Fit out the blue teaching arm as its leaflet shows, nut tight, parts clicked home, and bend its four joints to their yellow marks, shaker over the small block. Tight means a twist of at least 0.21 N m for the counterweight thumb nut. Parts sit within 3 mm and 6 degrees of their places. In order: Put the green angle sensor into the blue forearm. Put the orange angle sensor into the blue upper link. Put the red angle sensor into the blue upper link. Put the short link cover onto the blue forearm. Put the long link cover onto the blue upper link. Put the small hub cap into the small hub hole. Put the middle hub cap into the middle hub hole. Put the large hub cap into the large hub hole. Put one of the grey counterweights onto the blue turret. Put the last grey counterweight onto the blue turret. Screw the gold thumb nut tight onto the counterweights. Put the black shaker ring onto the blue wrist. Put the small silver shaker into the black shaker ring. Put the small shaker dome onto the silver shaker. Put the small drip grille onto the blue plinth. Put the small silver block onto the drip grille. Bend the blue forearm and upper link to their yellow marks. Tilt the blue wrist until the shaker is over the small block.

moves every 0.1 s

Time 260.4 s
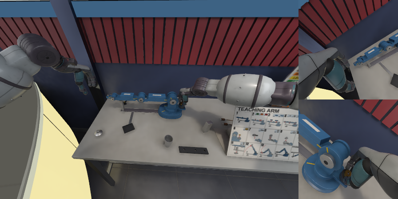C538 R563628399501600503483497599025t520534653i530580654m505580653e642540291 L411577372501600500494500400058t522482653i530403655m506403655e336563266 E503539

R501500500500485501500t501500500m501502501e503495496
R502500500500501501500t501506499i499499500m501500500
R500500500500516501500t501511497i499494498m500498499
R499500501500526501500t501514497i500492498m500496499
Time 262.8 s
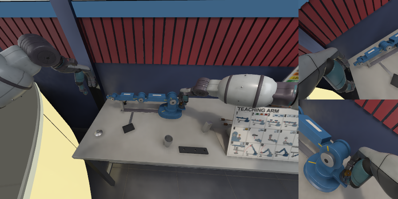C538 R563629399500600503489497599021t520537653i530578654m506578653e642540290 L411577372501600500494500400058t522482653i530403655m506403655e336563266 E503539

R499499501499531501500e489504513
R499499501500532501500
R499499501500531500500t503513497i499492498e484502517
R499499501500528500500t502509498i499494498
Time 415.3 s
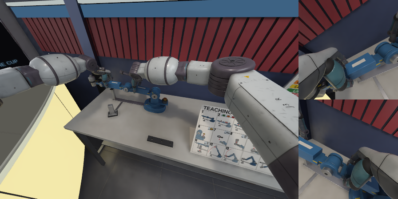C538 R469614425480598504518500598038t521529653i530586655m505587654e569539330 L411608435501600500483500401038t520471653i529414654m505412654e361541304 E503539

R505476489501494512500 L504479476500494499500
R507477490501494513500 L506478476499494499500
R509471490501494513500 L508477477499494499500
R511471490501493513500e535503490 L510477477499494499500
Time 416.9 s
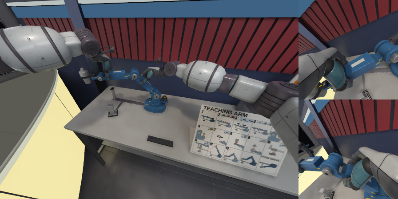C538 R484588413423563486483501599037t521529653i530586655m505587655e612555314 L431575404502600501518500402038t520471653i529414654m505412654e354525294 E503539

R515488498499495510500e506522493 L520489490499496500500
R514489499498496509500e504521493 L519491492499496500500
R513490499498496508500e503520494 L517493493500496500500
R511491499499496507500e501517496 L515494494500497500500
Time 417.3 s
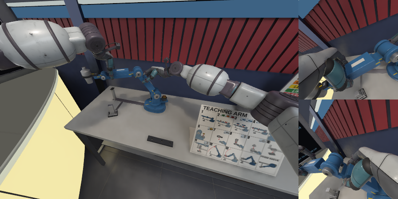C538 R488585413418553480477502597037t520529653i530586655m505587655e614563312 L438571401502600501524500403038t520471653i529414654m505412654e357523297 E503539

R510493500499497506500e501515497 L512497495499498500500
R507494500e500509498 L508498497t506468491
Re500504499
hold
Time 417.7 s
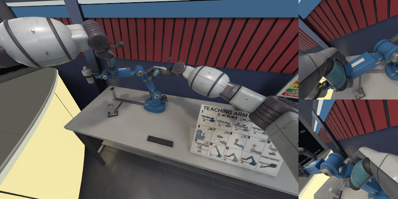C538 R490584413416549478475501597037t520529653i530586655m505587655e615567311 L441569400502600500525500403038t520471653i529414654m505412654e358522299 E503539

hold
hold
R502495499500500500500 L501499499
hold
hold
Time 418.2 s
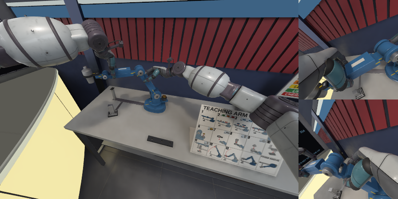C538 R490584413416549478476502597037t520529653i530586655m505587655e615567311 L441569400502600500525499403038t521472653i529414654m505412654e358522298 E503539

hold
R501500499t504527493i499481495m501491497 Lt504472493i501517496m501511497
Rt501511498i500492499m500496499 L501500499t502488498i500507499m500505499
R501500499500499501500t499500500i501500500m500501500 L502501499t500501500i499500500m499500500
Rt500499500i501500500 Li499500500
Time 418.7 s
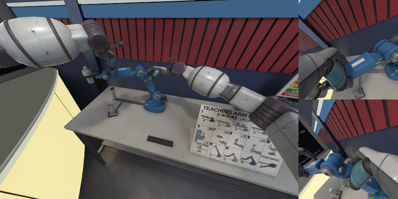C538 R490584413415549478475501597040t520528653i530587655m505588655e614568311 L441569400502600500525499403040t520473653i529413655m505411655e358522299 E503539

R501500499500499500500i500501500m500501500 Li500499500m500499500
Rt500500499 Lt501500500
Rt500498500i500502500m500502500 Lt500502500i500498500m501498500
Rt500494500i500505500m500506500 Lt501506500i500494500m500494500
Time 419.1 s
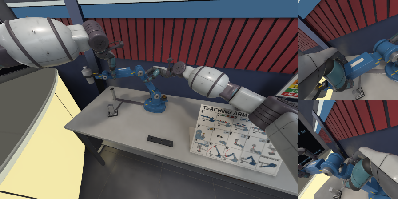C538 R490584413416549477475501597043t520526653i530590655m505590655e614568311 L441570400502600500525499403044t521474653i529411655m505410655e358522299 E503539

Rt501492500i500510499m501509499 Lt501509500i501490499m500491499
R500500500i500507499m501506499 Lt501506500i501493500m500494500
Rt501497500i500503500 Li501497500m500498500
hold
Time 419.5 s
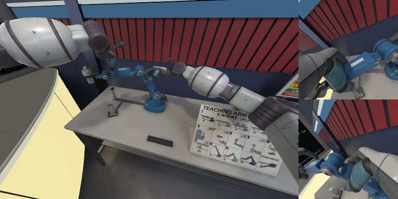C538 R490584413416549477475501597059t521519653i530598655m506598654e614568311 L441570400502600500525499403059t521482653i530402654m505402654e358522299 E503539

Rm500499500 Li500501500
Li500501500
Lt500499500
L500499500
R501499500 L500498500
R509494503 L499488500
R520487505t500501500i500499499 L498474499
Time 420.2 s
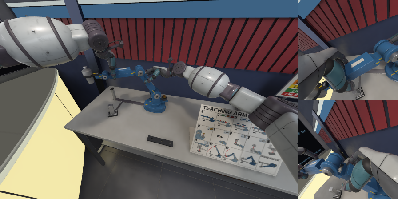C538 R491583413416549477475501597058t521518653i530597655m506597654e615568311 L441568400502600500525499403058t521481653i530403655m505402654e358521299 E503539

R525479506502501499500t500505500i500495499m500496500 L493462496501499500500
R522474504504502499500i500495500 L487458491e494485489
R514468502507503498500t500502500i500499500m500500501 L478457487500498500500e490484484
R507463500509504496500t501510499i499494500m500498500e514473495 L471457484499498500500e487486481
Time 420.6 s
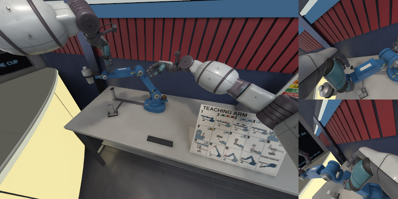C538 R499573416416551482477496597051t521522653i530593654m506594654e619563309 L436552397502600501527500404058t521481653i530403655m505402654e355516295 E503539

R500458497512506495500t500501500i500499500e514464496 L466459481499497500500e486490479
R497451496515508494500t500505500i500497500e514457495 L464459481e484491477
R490455492516508493500t500496500i500502500e511456495 L461469478500497501500e482497474
R483460489517508493500t500497500e507454497 L457479476499497501500e479502471
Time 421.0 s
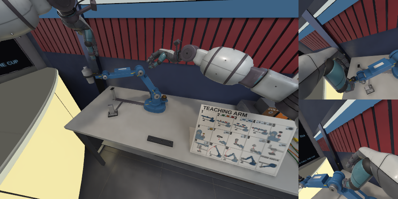C538 R499556415420559501486479597044t522527653i530590654m506592654e624547307 L421536390502600501531500405058t521481653i530403655m505402654e349513285 E503539

R476472487515507494500e501467500 L459494477499497501500
R472484485513506495500e495494504 L464506481
R471491486512506496500e489524508 L468513484500498501500
R465496484513507495500e481544513 L468521484499498500500
